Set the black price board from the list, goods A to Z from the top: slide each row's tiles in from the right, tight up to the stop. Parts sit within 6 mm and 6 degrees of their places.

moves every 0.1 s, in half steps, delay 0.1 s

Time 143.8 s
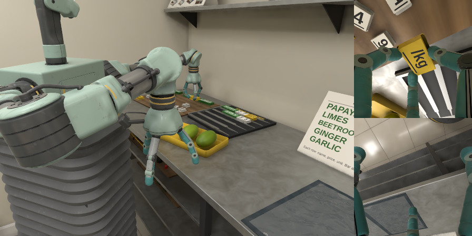C521 R488584388500600500540500592142t500418647i571541647m429541647e441537333 L531608613500600500580500559044t500533646i524486645m474485645e471558584

B520512418
B519511422
B518510429
Lt500490497i502504500m504508498 B516509439
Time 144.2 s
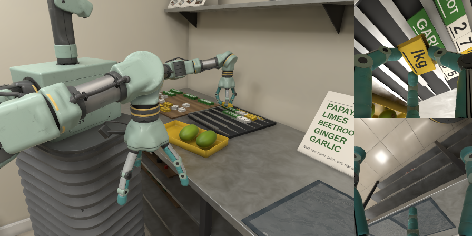C521 R479584370500600500559500580142t500418647i571541647m429541647e422537327 L571608581500600500592500540044t500533646i524486645m474485645e505558566

B513508450
B509506462
B506504474
hold
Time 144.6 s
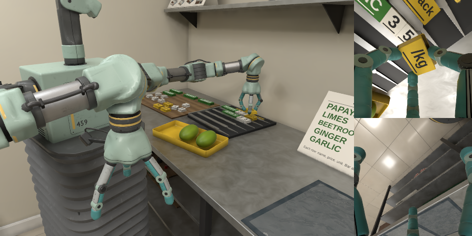C521 R473585361500600500569500572142t500418647i571541647m429541647e412537326 L591608557500600500596500528045t500533646i524487645m474485645e522558554

hold
hold
hold
hold
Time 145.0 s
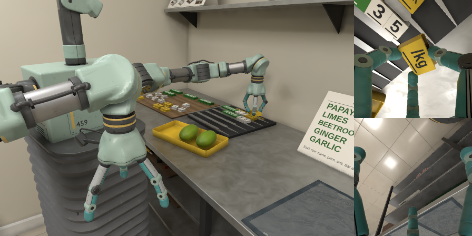C521 R472584360500600500570500571142t500418647i571541647m429541647e411537326 L592608555500600500596500527045t500533646i524487645m474485645e522558553

hold
L507498480500494500500
L517502458500486500500
L531506432500474500500
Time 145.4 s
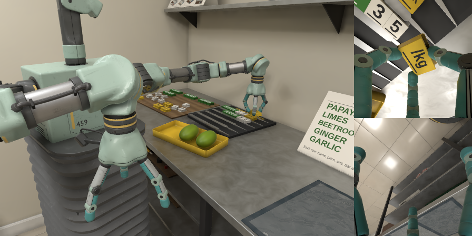C521 R472584360500600500570500571142t500418647i571541647m429541647e412537326 L593608554500600500596500529045t500533646i524487645m474485645e524557552

L535512419500464500500
L530516430500458500500
L518516454500462500500
L507510480498474499500
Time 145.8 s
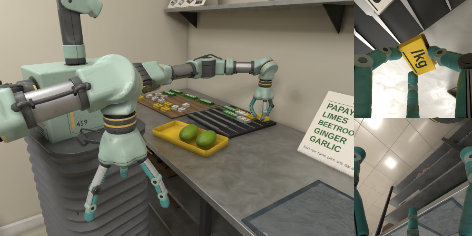C521 R472584360500600500570500571142t500418647i571541647m429541647e412537326 L600611541499600501588500548045t500533646i524487645m474485645e530549545

hold
L496498499
hold
hold
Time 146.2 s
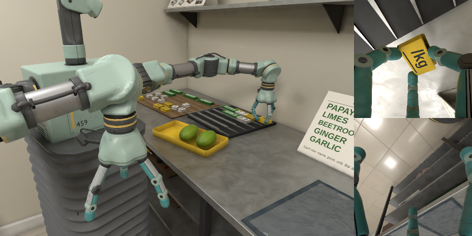C521 R472584360500600500570500571142t500418647i571541647m429541647e412537326 L601613540500600500584500555045t500533646i524487645m474485645e530548544

hold
hold
hold
L493494500
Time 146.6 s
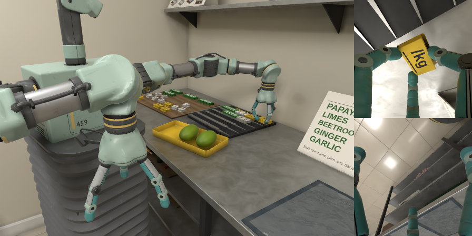C521 R472584360500600500570500571142t500418647i571541647m429541647e412537326 L601613540500600500584500555045t500533646i524487645m474485645e530548544

hold
L494494498
hold
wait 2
L493514503501498498500
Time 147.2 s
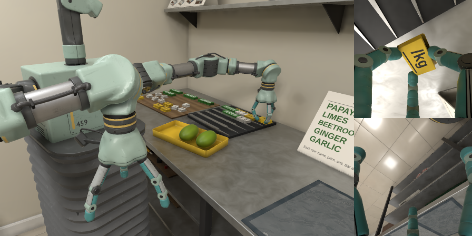C521 R472584360500600500570500571142t500418647i571541647m429541647e412537326 L601613540500600500584500555045t500533646i524487645m474485645e530548545

L491534506501496498500
L489546509
L489542512500496500500
L490528510
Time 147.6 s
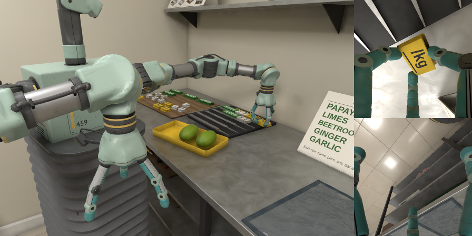C521 R472584360500600500570500571142t500418647i571541647m429541647e412537326 L600619541500600500583500556045t500533646i524487645m474485645e530550545

L488516514
L481504523
L471500538
L466496545
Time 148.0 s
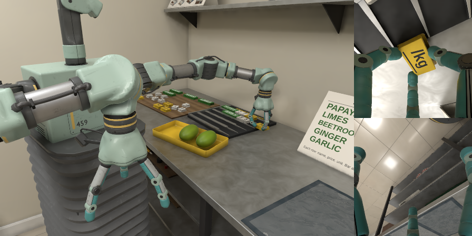C521 R472584360500600500570500571142t500418647i571541647m429541647e412537326 L599622543500600500582500557045t500533646i524487645m474485645e529552546

L467496543
L476496530
hold
hold
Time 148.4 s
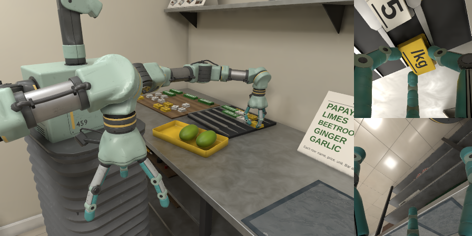C521 R472584360500600500570500571142t500418647i571541647m429541647e412537326 L594623551500600500582500557045t500533646i524487645m474485645e523558552

hold
hold
L494494501t500493498i501503500m503505499
L496492499502502501500t500498499i500501500m501502500
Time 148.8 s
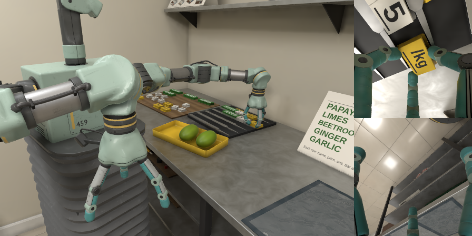C521 R472584360500600500570500571142t500418647i571541647m429541647e412537326 L594623550500600500582500557045t500533646i524487645m474485645e523558552

L495492497504502501500t500501500i501500500m499500500
L496490495507500500500t500502500i502499500m498499500
L497486490519500501500t500503500i504498500m497499500
L499480484533500502500t500504500i504498500m496498500
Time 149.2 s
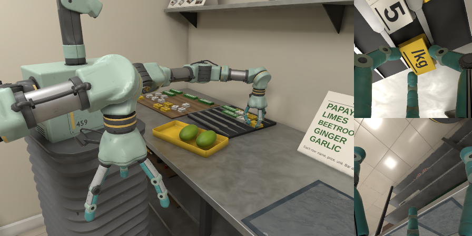C521 R472584360500600500570500571142t500418647i571541647m429541647e412537326 L594622550500600503582499557048t500536646i525486645m473483646e524557552

L502478477542500503500t500507500i509495501m492496500
L505480476542500503500t500504500i508495501
L517486490530500502500i507495501m495498501
L527492507
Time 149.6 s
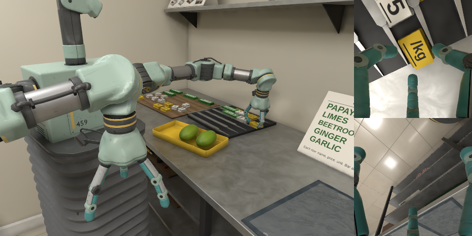C521 R472584360500600500570500571142t500418647i571541647m429541647e412537326 L595619547498596527583487555064t500542646i533481646m466480646e529551546

L530496524506500502500e535462447
L519498536m499500500e525474461
L496496551501500498500
L470498567
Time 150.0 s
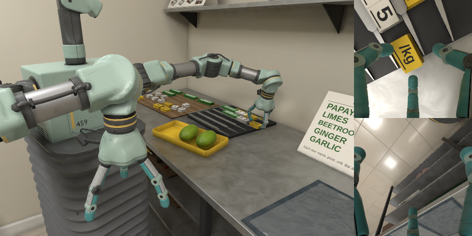C521 R472584360500600500570500571142t500418647i571541647m429541647e412537326 L600619552496595531583485554067t500542646i536479646m464479647e533547541

L452498574
L447498575
L447498575
L448496573e455554542
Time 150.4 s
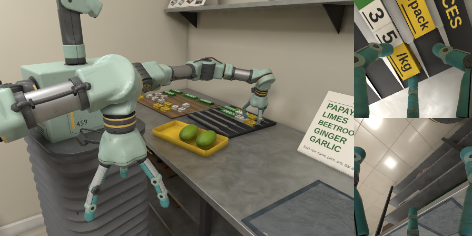C521 R472584360500600500570500571142t500418647i571541647m429541647e412537326 L594619564498595530583485554068t500542646i536479646m463479647e523560552

L458496556e466524530
L471494534e483502517
L486494512
hold
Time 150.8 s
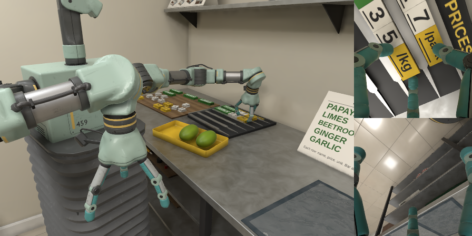C521 R472584360500600500570500571142t500418647i571541647m429541647e412537326 L588619573498595531583484554068t500542646i536479646m463479647e518563556

L498492496
L501484491497500500500m502499500
L500464493478504499500
L494446501458512500500m501500500
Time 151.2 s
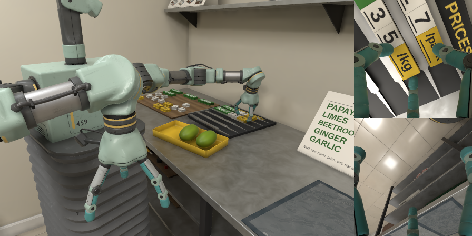C521 R472584360500600500570500571142t500418647i571541647m429541647e412537326 L588618572498595530583485554068t500542646i536479646m463479647e519562556

L483438510448526500500
L475444514456538500500
L479462509473532500500
L487480505488518499500
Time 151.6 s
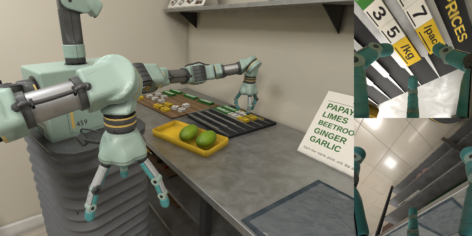C521 R472584360500600500570500571142t500418647i571541647m429541647e412537326 L586609573500600503591499543067t500542646i536479646m464479647e518560557

hold
hold
hold
L496496499
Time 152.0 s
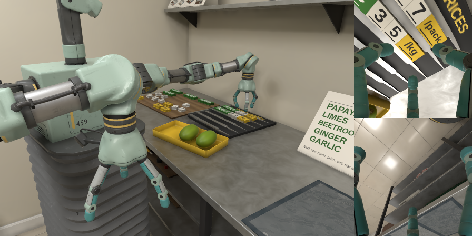C521 R472584360500600500570500571142t500418647i571541647m429541647e412537326 L586608573500600500592499538067t500542646i536479646m464479647e517560558

hold
B498502503
B490506511
B479513524
B468520538
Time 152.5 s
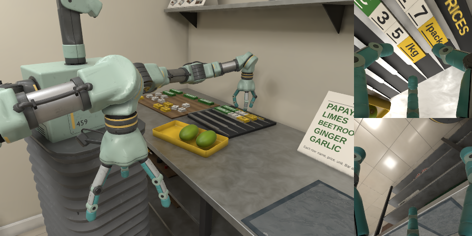C521 R474585362500600501569500572142t500418647i571541647m429541647e414537330 L583608578500600501592499540067t500542646i536479646m464479647e513560565

B458526550
L494502511497500500500 B449530560
B443533567
B440535571
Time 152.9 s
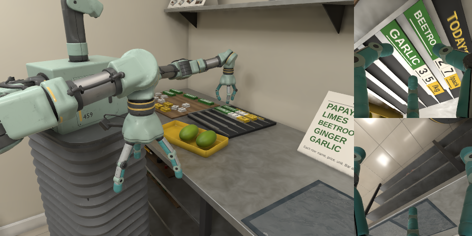C521 R479584388500600500560500580142t500418647i571541647m429541647e424537345 L563608614500600500586500551067t500542646i536479646m464479647e497560590

B440535571
B441534569
B445532564
B452529557
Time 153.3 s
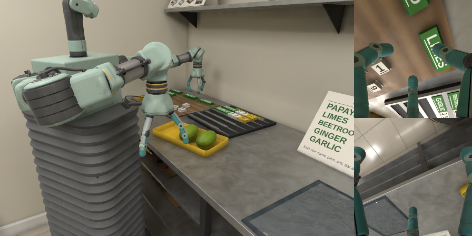C521 R483584433500600500541500591142t500418647i571541647m429541647e439537383 L516608672500600500573500568067t500542646i536479646m464479647e453560637

B461524547
B471517535
B483510521
hold
